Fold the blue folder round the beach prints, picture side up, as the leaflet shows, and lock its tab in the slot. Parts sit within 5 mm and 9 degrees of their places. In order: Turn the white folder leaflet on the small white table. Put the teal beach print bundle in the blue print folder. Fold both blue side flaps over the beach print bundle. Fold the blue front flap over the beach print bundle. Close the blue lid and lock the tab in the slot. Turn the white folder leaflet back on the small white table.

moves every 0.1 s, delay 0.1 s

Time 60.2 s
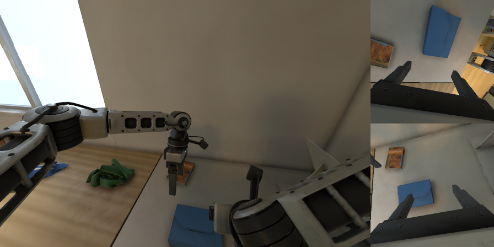C524 R538589301514581556598496482097e594521278 L496595329495597475483474405100e435531310

R551473505490501499500e548489449
R552474505490501499500e540495450
R552474506490501499497
R552473506490501498500
R552473505490501498500
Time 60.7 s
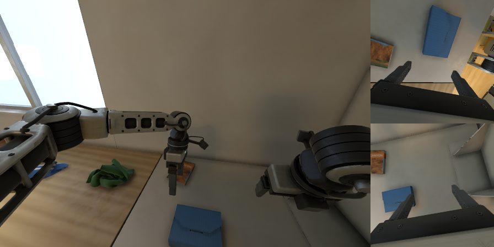C524 R569573305516591538598491481094e622516247 L496595329495597475483474405100e435531310

R552474505490501499500
R552474506490501499500
R552474506490501498500e504497486
R552474505491501498497
R550477505491501498500
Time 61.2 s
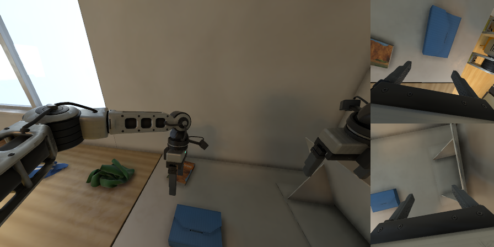C524 R598558307518596520597486481091e627517236 L496595329495597475483474405100e435531310

R545483505490501498500
R535493504490501498500
R525503503490501498500
R514514502490501498500
R506521501491501498500
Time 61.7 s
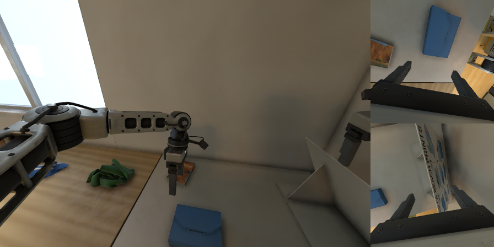C524 R615557309519598501597481483091e625516241 L496595329495597475483474405100e435531310

R502515501495501498500
hold
R500500500
hold
hold
hold
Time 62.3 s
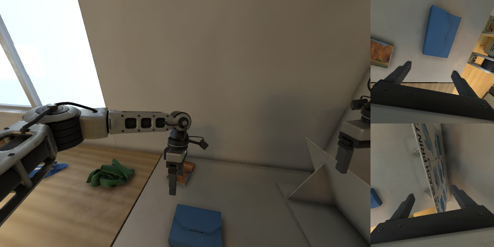C524 R616560309521598496596479483091e624517243 L496595329495597475483474405100e435531310

hold
R503512499499500495500
R506523499498500489500e499501503
R507525499497500487500
R505521499498500487500
R505519499498500487500
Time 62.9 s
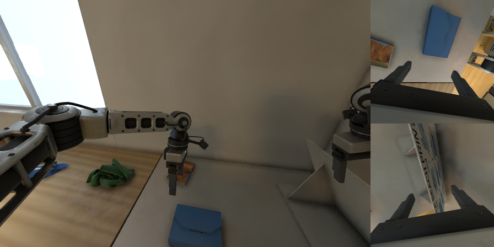C524 R618569309536593493592464483091e623518245 L496595329495597475483474405100e435531310

R504516499498500488500
R502510499498500492500
R501503500499500497460
R500500500500499500460
R500500500500499500460
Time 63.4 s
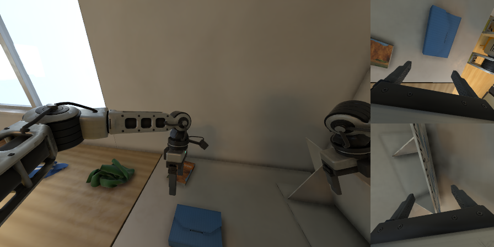C524 R620575309549587491585450485083e622519248 L496595329495597475483474405100e435531310

R500500500500500500460
R500500500500500500460
R500500500500500500487
R500499500
R500491500
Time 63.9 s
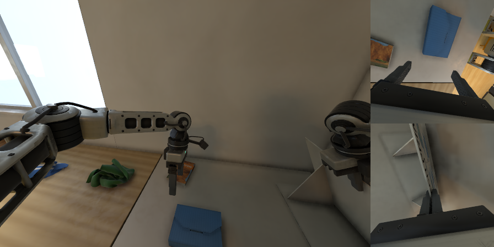C524 R620575309549587491585450485002e622519248 L496595329495597475483474405100e435531310

R499481500500501500500
R494475499500504500500
R487474497500507499500
R480478496500512499500e489484509
R475482494501516499500e485480511
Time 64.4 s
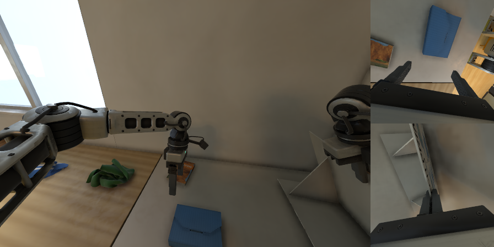C524 R615564308548587487584451478003e619513250 L496595329495597475483474405100e435531310

R472490491500520499500e484482512
R471496490500523499500e483484512
R474499489500524499500e487489510
R477499488500524499500e492495507
R480500487500524499500e495498505
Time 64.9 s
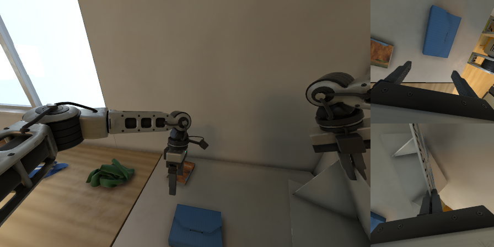C524 R602561303540587470570450449003e613507255 L496595329495597475483474405100e435531310

R483500486500525499500e498499502
R486499485500526499500e501499498
R488499485500526500500
R491499485499524500500
R493499485499524499500
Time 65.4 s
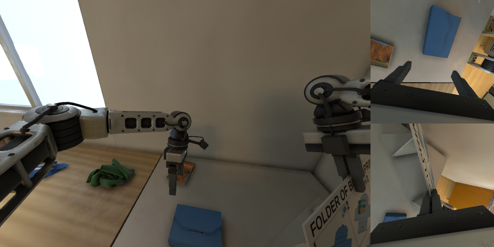C524 R593561295521587455537451421003e612506255 L496595329495597475483474405100e435531310

R494499485500524499500
R495500485500523500500
R497503486499521500500
R498508488499518500500
R498514491499513500500
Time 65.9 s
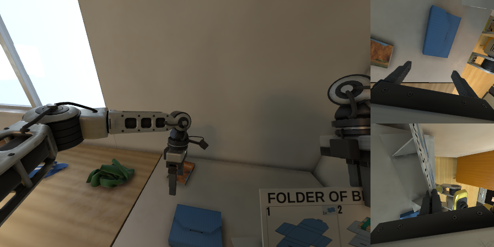C524 R590562286497587450496450413003e619509246 L496595329495597475483474405100e435531310

R499518494499509500500
R499522497
R499523499
R500516500
R500508500
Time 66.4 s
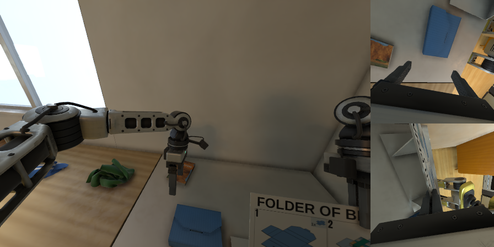C524 R589572284492587451486450414003e621513246 L496595329495597475483474405100e435531310

R500503500
R500501500500500500540
R500501500500500500540
R500500500500500500540
R500500500500500500540
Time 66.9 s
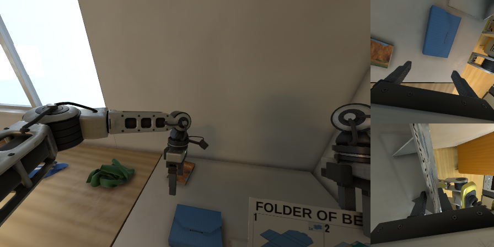C524 R589575284492587451486450414054e621514246 L496595329495597475483474405100e435531310

R500500500500500500536
hold
R501498500501500500500
R501486504509500499500
R501472507517500497500
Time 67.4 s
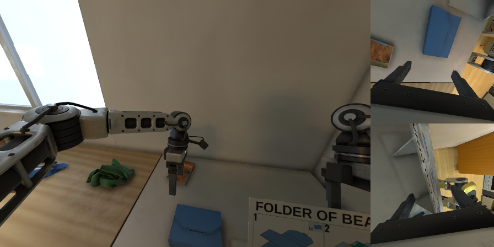C524 R589574284492588453486452413090e622513244 L496595329495597475483474405100e435531310

R501465506520501496500
R501464504522501496500
R500462499524500496500
R498463493524500496500
R499477493516500498500
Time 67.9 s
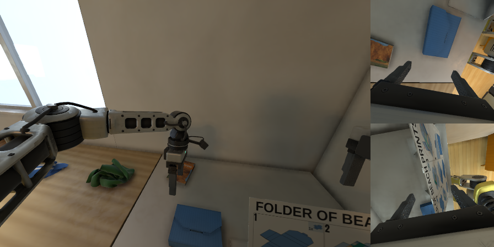C524 R590554286499600493484493402090e627511226 L496595329495597475483474405100e435531310

hold
hold
hold
hold
hold
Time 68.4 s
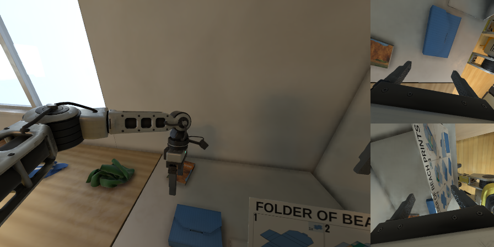C524 R590550285500600502484502401090e627512224 L496595329495597475483474405100e435531310

hold
hold
hold
hold
hold
